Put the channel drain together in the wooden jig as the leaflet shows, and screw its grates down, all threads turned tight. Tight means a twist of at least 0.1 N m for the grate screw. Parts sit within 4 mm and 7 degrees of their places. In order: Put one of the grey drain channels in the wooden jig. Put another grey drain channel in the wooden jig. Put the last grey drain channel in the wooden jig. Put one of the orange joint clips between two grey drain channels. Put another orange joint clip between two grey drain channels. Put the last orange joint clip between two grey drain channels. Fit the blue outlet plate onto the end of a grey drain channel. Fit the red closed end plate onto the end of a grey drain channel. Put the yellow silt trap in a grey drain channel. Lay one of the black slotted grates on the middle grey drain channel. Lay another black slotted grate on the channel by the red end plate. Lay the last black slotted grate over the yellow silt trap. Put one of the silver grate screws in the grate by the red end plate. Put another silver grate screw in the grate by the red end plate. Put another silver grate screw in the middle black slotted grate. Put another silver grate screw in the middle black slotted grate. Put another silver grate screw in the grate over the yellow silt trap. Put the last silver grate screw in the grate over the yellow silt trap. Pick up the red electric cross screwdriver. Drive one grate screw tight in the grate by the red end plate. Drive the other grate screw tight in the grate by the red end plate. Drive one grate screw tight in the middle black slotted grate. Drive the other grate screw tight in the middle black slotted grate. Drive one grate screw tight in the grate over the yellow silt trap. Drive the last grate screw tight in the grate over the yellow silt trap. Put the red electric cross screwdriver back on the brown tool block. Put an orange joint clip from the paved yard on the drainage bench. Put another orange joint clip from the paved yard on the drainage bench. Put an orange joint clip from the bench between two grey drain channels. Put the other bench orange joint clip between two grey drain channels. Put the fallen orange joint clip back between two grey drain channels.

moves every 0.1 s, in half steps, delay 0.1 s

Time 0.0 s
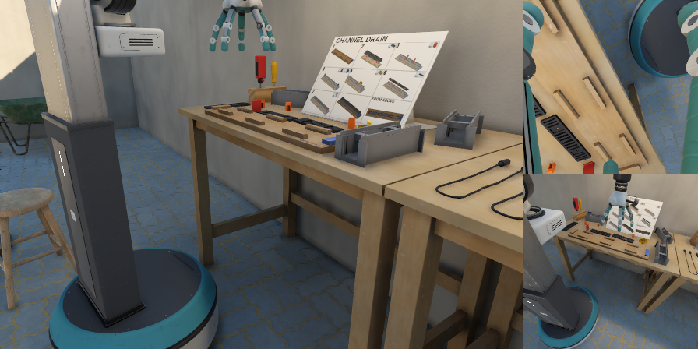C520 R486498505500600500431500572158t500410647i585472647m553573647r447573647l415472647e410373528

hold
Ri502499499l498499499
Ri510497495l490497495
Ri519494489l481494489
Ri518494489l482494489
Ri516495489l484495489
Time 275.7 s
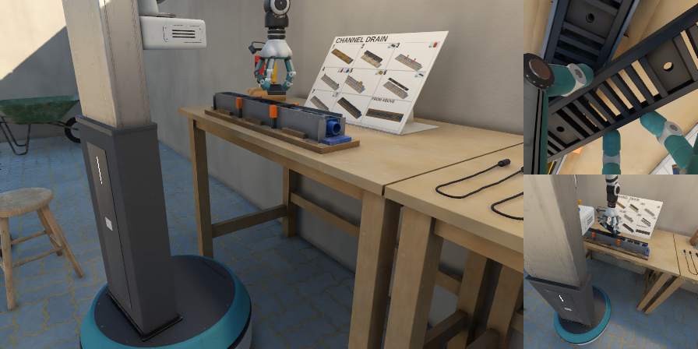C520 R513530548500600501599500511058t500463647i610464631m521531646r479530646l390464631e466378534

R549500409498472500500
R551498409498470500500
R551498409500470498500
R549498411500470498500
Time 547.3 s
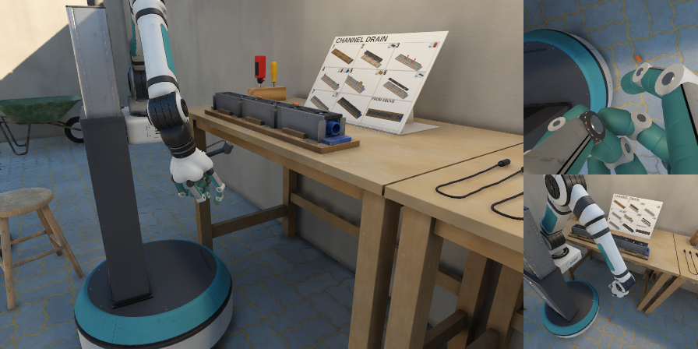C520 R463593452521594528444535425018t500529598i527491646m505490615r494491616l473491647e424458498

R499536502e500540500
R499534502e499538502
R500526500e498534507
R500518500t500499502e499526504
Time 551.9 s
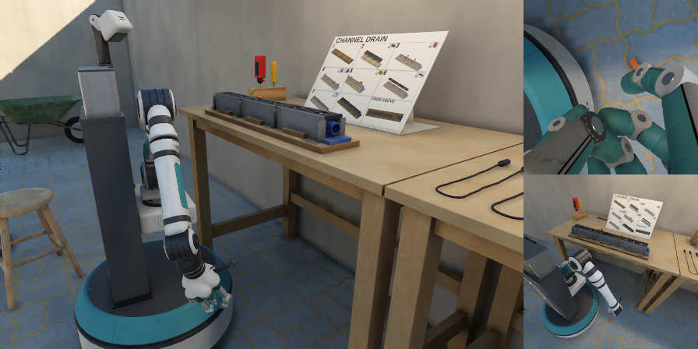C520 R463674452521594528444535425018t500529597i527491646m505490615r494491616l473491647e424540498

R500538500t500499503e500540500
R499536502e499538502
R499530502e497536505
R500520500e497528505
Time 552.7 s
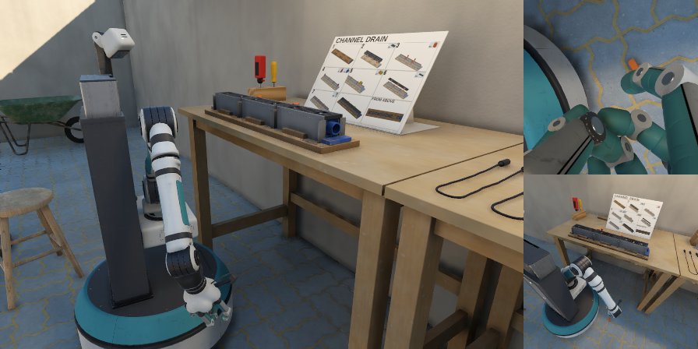C520 R463684452521594528444535425018t500529597i527491646m505490615r494491616l473491647e423551499

hold
Rt500499503
hold
R500514500501500498500
R498536499505500497500
R495562497509500494500
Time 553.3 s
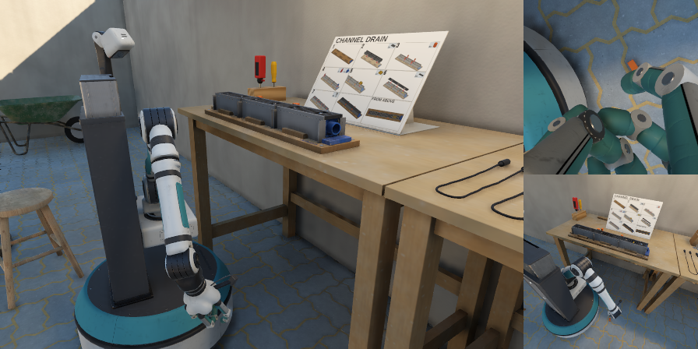C520 R463688452522593530445538426018t500529598i527491646m505490614r494491616l473491647e424553496

R495584497510500491500
R495602495514500490500t500499502
R494614493516500490500t500499501
R492620494515500488500
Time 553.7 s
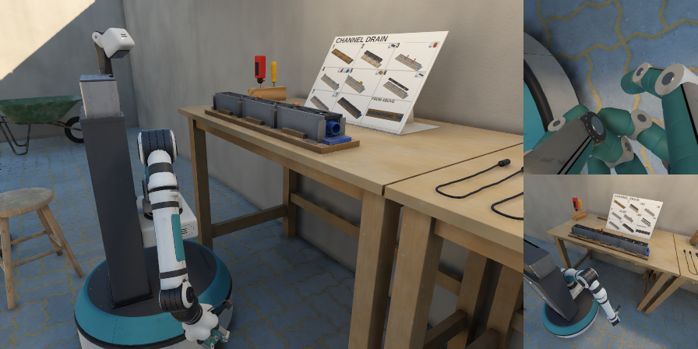C520 R462710451529587540448549430018t500529597i527491646m505490615r494491616l473491647e426571480

R492620494514500488500t500499502
R492618494514502488500t500499503
R494618493514502488500
R495608495512500491500
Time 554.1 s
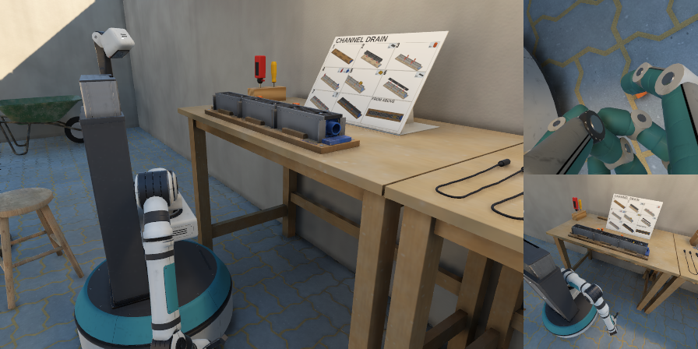C520 R461736450537579550453562437018t500529597i527491646m505490614r494491616l473491647e425598467

R497594497507500494500
R498578499503500495500
R498566500
R500554500
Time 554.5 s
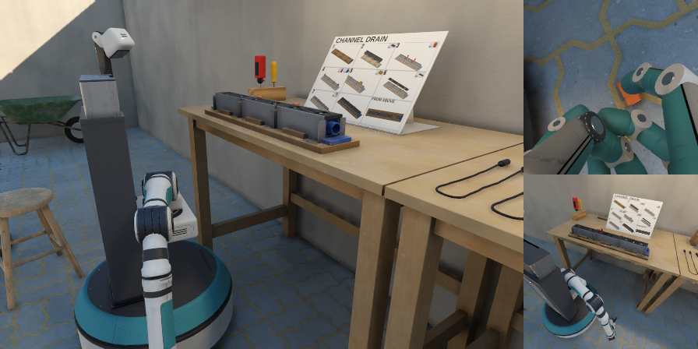C520 R460755450539575554456566440018t500529597i527491646m505490615r494491616l473491647e424618463

R500542500t500499501
R500526500t500499502
hold
Rt500499503
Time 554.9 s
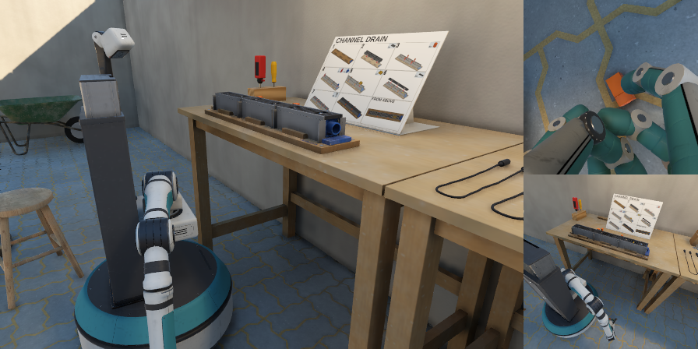C520 R460761450539575553456566439018t500529597i527491646m505490614r494491616l473491647e424624463

hold
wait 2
R500498498
R499496496
hold
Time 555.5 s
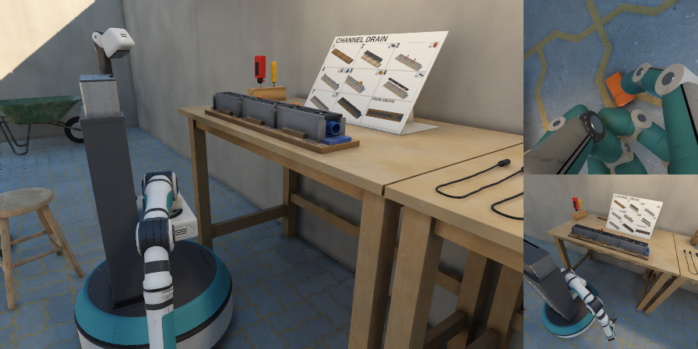C520 R460761449539575553456566439018t500529597i527491646m505490614r494491616l473491647e424624463

Rt500499502
hold
hold
R502510501t500499503
R503522503
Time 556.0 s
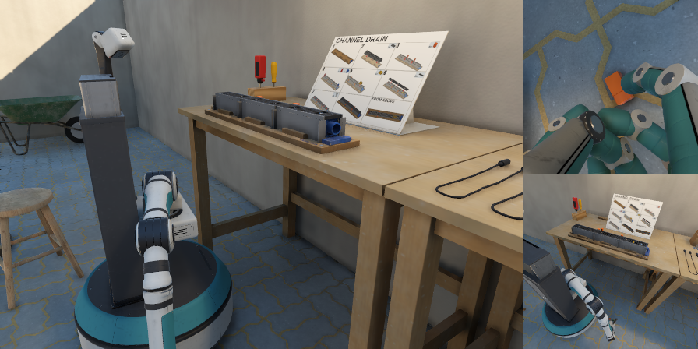C520 R460761449539575553456566439018t500529597i527491646m505490614r494491616l473491647e424625463

R503526505
R503526503
R503526503
R503526503
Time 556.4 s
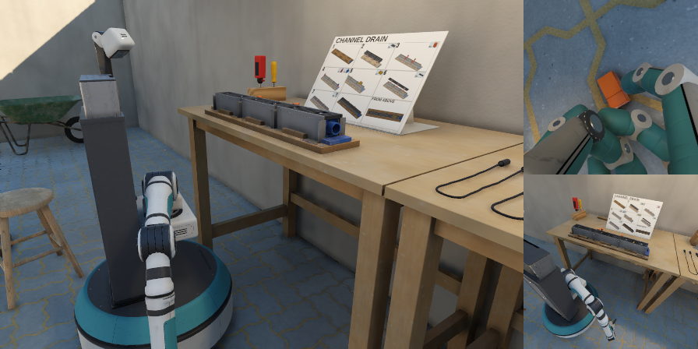C520 R461768450539575553456566439018t500529597i527491646m505490614r494491616l473491647e424631464

R503526503500498500500t500499502
R503524503
R502512501t500499502
hold
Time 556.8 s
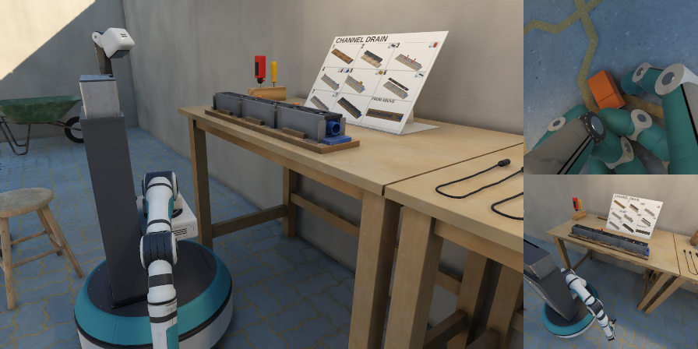C520 R461773451539575554456566439018t500529597i527491646m505490614r494491616l473491647e425637465

Rt500499503
hold
R500500500
hold
R500502500
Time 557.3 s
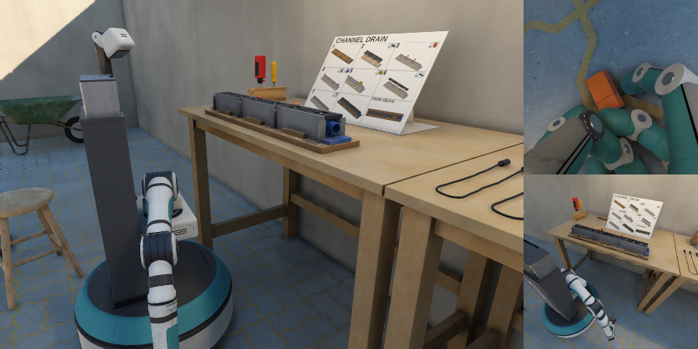C520 R461773451539575554456566439018t500529598i527491646m505490614r494491616l473491647e425637465

hold
Rt500499502
hold
Rt500499502
Ri495502500l505502500
Rt500499503i495502501l505502501
Ri495502501l505502501
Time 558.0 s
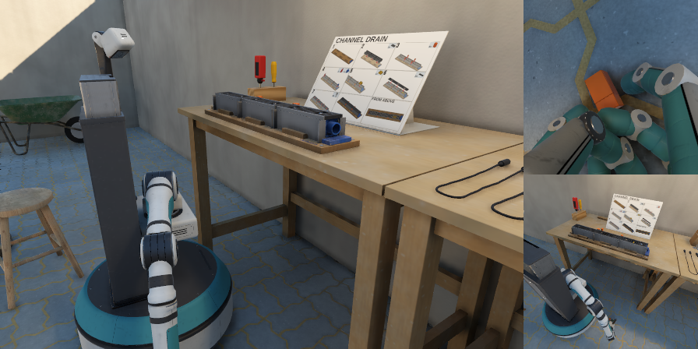C520 R461773451539575554456566439018t500529597i526491646m505490614r494491616l474491647e425637465

Ri495502500l505502500
Ri495502500l505502500
Ri495502500l505502500
Rt500499502i495502500l505502500
